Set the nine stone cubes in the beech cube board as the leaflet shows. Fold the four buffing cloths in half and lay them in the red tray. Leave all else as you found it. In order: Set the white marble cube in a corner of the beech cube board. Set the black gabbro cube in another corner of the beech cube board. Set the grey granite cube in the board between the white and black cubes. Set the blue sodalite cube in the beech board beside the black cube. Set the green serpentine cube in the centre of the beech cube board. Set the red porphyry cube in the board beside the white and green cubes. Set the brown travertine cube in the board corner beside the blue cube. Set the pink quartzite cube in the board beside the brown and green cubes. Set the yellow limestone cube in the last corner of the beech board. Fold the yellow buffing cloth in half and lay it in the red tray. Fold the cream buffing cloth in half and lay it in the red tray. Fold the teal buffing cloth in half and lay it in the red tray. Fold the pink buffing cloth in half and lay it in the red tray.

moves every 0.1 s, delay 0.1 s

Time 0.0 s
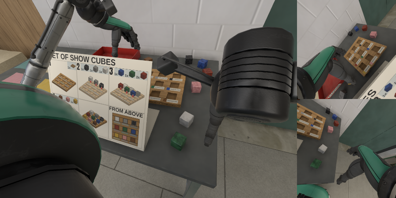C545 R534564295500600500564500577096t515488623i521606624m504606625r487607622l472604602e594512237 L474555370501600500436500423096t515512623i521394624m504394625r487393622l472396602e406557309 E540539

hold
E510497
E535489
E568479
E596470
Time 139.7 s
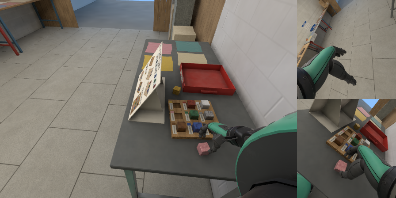C543 R562626322487599498485500599056t515511625i524582626m506582626r490540566l478539560e597575219 L354557276500600501542501409096t515512623i521394624m504394625r487393622l472396602e383564194 E475542

R500519499500500501500
R500522499
R500519499
R500513499
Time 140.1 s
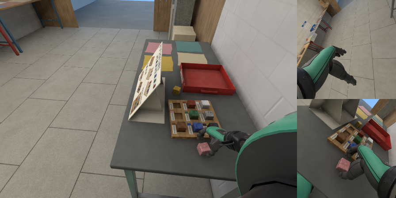C543 R562634322486599498485500599063t515507625i523586626m506586626r490540566l478539560e595576218 L354557276500600501542501409096t515512623i521394624m504394625r487393622l472396602e383564194 E475542

R500506499
hold
hold
hold
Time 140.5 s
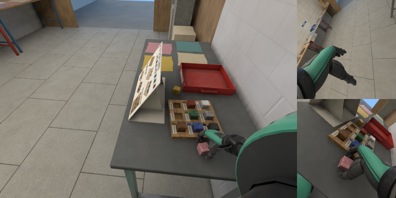C543 R562638322486599498485500599063t515507625i523586626m506586626r490540566l478539560e594577218 L354557276500600501542501409096t515512623i521394624m504394625r487393622l472396602e383564194 E475542

hold
hold
R500499500
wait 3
Rt500504500i500497500m500495500
hold
Rt500504500i500497500m500495500
Rt500504500i500496500m500495500
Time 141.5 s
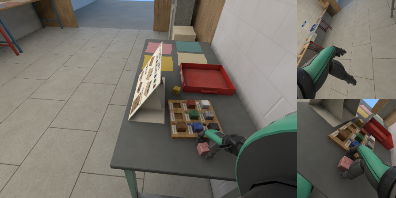C543 R562637322486599498485500599058t515510625i523584626m506582626r490540566l478539560e594577218 L354557276500600501542501409096t515512623i521394624m504394625r487393622l472396602e383564194 E475542

Rt500504500i500496500m500495500
Rt500504500i500496500m500494500
Rt500504500i500495500m500494500
Rt500504500i500495500m500494500
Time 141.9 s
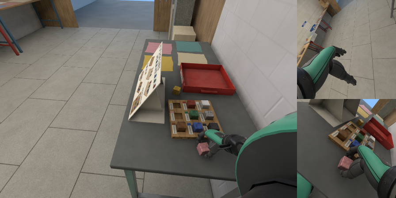C543 R562637322486599498485500599048t515514625i523579626m506576626r490540566l478539560e594577218 L354557276500600501542501409096t515512623i521394624m504394625r487393622l472396602e383564194 E475542

Rt500504500i500494500m500494500
Rt500505500i500494500m500494500
Rt500505500i500494500m500500499
Rt500500499i500494499
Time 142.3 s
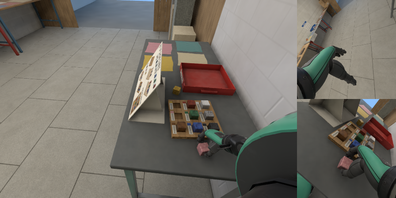C543 R562637322486599498485500599039t515518625i523574626m506571626r490540566l478539560e594577218 L354557276500600501542501409096t515512623i521394624m504394625r487393622l472396602e383564194 E475542

Rt500502499i500498499m500497499
Rt501513498i500494499m500491498r500500498l501500499
Rt502525495i499490498m500487497r500500497l501500497
Rt503532491i499486496m500486495r500500497
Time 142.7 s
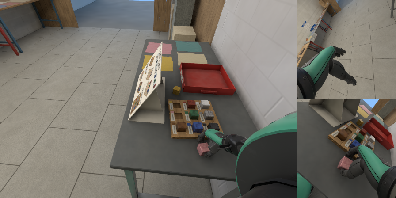C543 R562637322486599498485500599036t515518624i524570625m506569625r490540566l479539559e594577218 L354557276500600501542501409096t515512623i521394624m504394625r487393622l472396602e383564193 E475542

Rm499486495r500500497l501500497
Ri498485496m499485494r500500497l501500497
Rr500500497
Rr500500497l500500498
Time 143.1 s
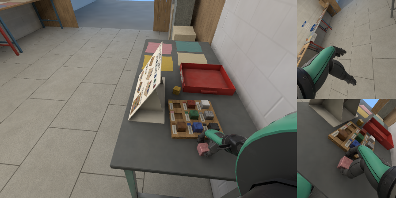C543 R562637322486599498485500599034t516520624i524569625m506569625r490540562l479539556e594577218 L354557276500600501542501409096t515512623i521394624m504394625r487393622l472396602e383564194 E475542

hold
R501493500r500501497l500501498
R501480500
R500471501
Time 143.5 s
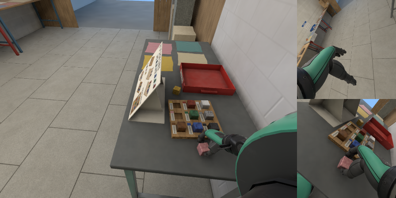C543 R562636322486599498485500599034t516520624i523569626m506569625r491540559l479539553e595576218 L354557276500600501542501409096t515512623i521394624m504394625r487393622l472396602e383564194 E475542

R499467502500501500500t502530491r499501499l500501499
R495470512500502500500e508502514
R489477528500503500500
R485485538500504500500m500484494r500501499l500501499
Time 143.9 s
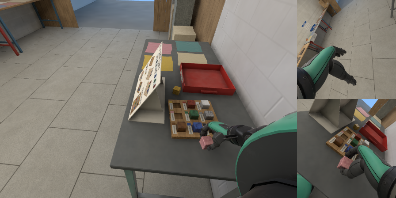C543 R561625323486599498486500599034t516520624i523569626m506569625r490541557l479541552e597575220 L354557276500600501542501409096t515512623i521394624m504394625r487393622l472396602e383564194 E475542

R484492541500504500500
R484496540500504500500
R484497539500504499500
R484497538500504499500
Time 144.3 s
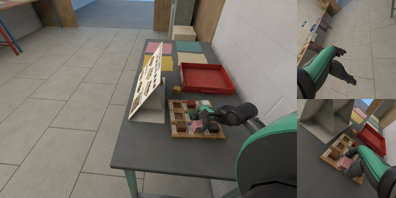C544 R554619341485599498492500600034t516520624i524569626m507569625r490542556l478542551e598584240 L355557276500600501542501409096t515512623i521394624m504394625r487393622l472396602e383563193 E475542

R484498539501504500500
R483500541501504500500
R481501543501504500500
R484507536501503500500
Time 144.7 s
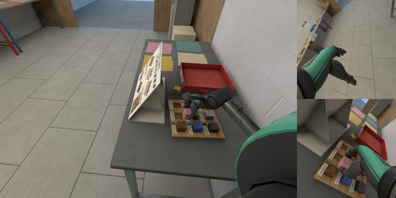C543 R547619358486599499498501600034t516520624i524569626m507569625r490542556l478542551e594588261 L354557276500600501542501409096t515512623i521394624m504394625r487393622l472396602e383564194 E475542

R491519521500502500500
R496525507
R499522500
R500515499
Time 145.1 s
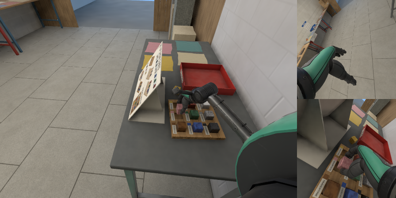C544 R542626369486599499501501600034t516520624i524569626m507569625r490542556l478542551e588590270 L355557276500600501542500409096t515512623i521394624m504394625r487393622l472396602e384563193 E475542

R500506499501500500500
hold
hold
hold
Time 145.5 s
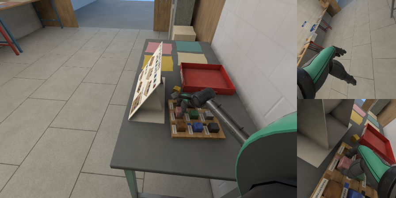C543 R542630369486599500501500600034t516520624i524569626m507569625r490542556l478542551e587591269 L354557276500600501542501409096t515512623i521394624m504394625r487393622l472396602e383564193 E475542

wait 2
R500500500
hold
R500499500
hold
R500500499
R499501498
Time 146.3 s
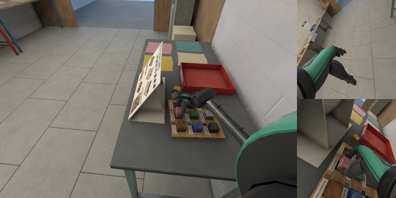C543 R542630369486599500501500600034t516520624i524569626m507569625r490542556l478542551e587591268 L355557276500600501542501409096t515512623i521394624m504394625r487393622l472396602e383563193 E475542

R498501498501500500500
R499501499
R500502499
R500504499
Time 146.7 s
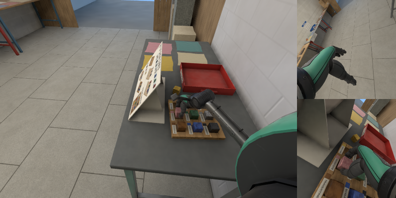C543 R541631368486599501501500600034t516520624i524569626m507569625r490542556l478542551e587591268 L354557276500600501542501409096t515512623i521394624m504394625r487393622l472396602e383563193 E475542

R500507500
R500507500
R499504500
R499502500
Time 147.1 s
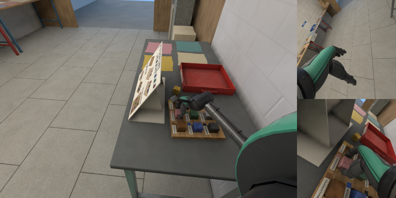C543 R542633368486599501501500600034t516520624i524569626m507569625r490542556l478542551e586592267 L354557276500600501542501409096t515512623i521394624m504394625r487393622l472396602e383563193 E475542

R500500500
hold
Rt503530491m498483493r500501499
hold
hold
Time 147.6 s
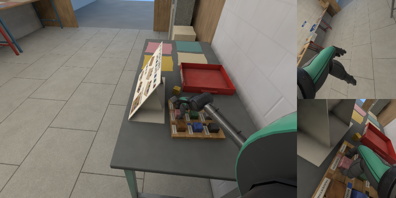C543 R541634368486599501501499600034t516520624i524569626m507569625r490542556l478542551e586592267 L354557276500600501542501409096t515512623i521394624m504394625r487393622l472396602e383564193 E475542

hold
hold
hold
hold
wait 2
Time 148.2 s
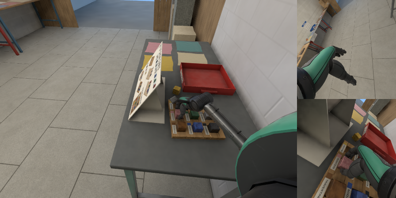C543 R541634368486599501501499600034t516520624i523569626m505569625r490543555l478542551e586592267 L354557276500600501542501409096t515512623i521394624m504394625r487393622l472396602e383564193 E475542

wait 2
R500500500t501517497i499492498m500491497
Rt500502500i500499500m500499500
Rt500499500i500501500m500501500
Rt500499500i500502500m500502500
Rt500499500i500502500m500503500
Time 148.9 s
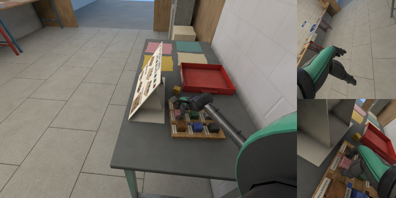C543 R541634368486599501501499600037t516517625i523570626m505569625r490543555l478542551e586592267 L354557276500600501542501409096t515512623i521394624m504394625r487393622l472396602e383564194 E475542

Rt500499500i500503500m500503500
Rt500494499i500508500m500510500r500499502l500499501
Ri500509500m500513500r500498506l500498505
Rt499496500m501513500r500499505l500499504
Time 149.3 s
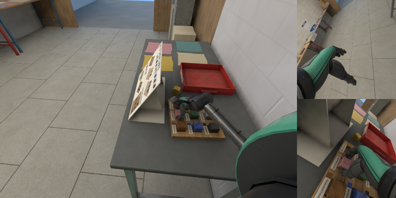C543 R541634368486599501501499600044t516515625i523575626m505574625r490542556l478542551e586592267 L354557276500600501542501409096t515512623i521394624m504394625r487393622l472396602e383564194 E475542

Rt499499500m501509500r500499507l500500504
Rt499501500l501499504
Rm501502500r500499504
Rm501499500l501499503
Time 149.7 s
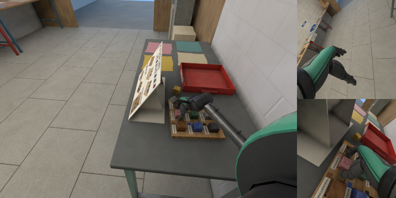C543 R541634368486599501501499600057t515511624i523581626m506586625r490541563l478540556e586592267 L354557276500600501542501409096t515512623i521394624m504394625r487393622l472396602e383564194 E475542

Rm500498500
Rm500496500l500500501
Rm499496500
Rm499496500
hold
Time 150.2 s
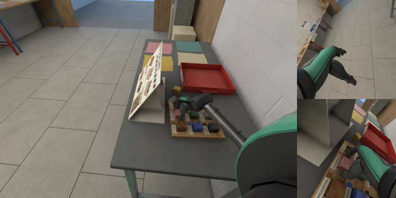C543 R541634368486599501501499600055t515512624i523581626m507584625r490540566l479539559e586592267 L355557276500600501542501409096t515512623i521394624m504394625r487393622l472396602e383564194 E475542

Rm500498501
hold
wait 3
R500490500
R500479500e506494505
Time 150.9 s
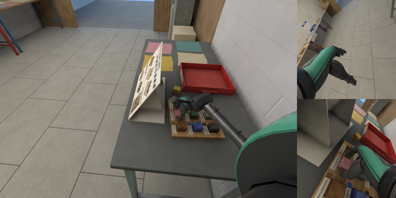C543 R541634368486599501501499600054t515512624i523581626m506581626r490540566l479539559e586592267 L354557276500600501542501409096t515512623i521394624m504394625r487393622l472396602e383564194 E475542

R500471500500499500500
R500470501501497499500m500501499
R502479505502493496500
R503491510503489494500
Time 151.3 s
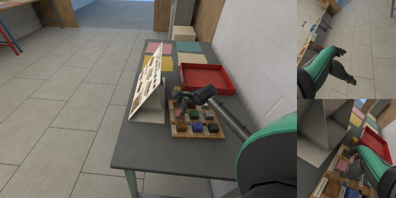C543 R541625368486599501500499600054t515512624i523581626m506581626r490540566l479539559e589589269 L354557276500600501542501409096t515512623i521394624m504394625r487393622l472396602e383564194 E475542

R504497515503487494500
R506498520503487494500
R508498524503488494500
R509498527504488494500
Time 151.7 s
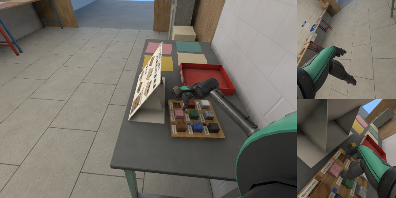C543 R543621373494600504484495599054t515512624i523581626m506581625r490540566l479539559e592585275 L354557276500600501542501409096t515512623i521394624m504394625r487393622l472396602e383564194 E475542

R509499528504487494500
R509499529504487494500
R508499528504487494500
R506500526504487494500
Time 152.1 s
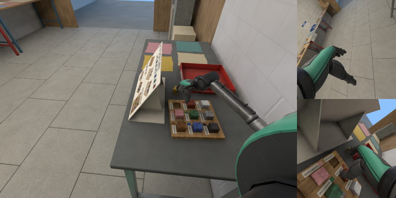C543 R548620387504599510462492592054t515512624i523581626m506582625r490540566l479539559e592580285 L354557276500600501542501409096t515512623i521394624m504394625r487393622l472396602e383564194 E475542

R505500524504487493500
R504500522504487493500
R502501521504487494500
R500503521504488494500
